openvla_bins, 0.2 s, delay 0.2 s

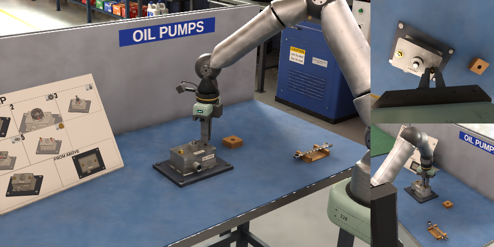R 63 43 1528, -1 92 40, 39 -36 85, 12. Base. Camera 734, 1 -92 -39

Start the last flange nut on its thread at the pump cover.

128 128 128 127 193 156 0 128 128 128
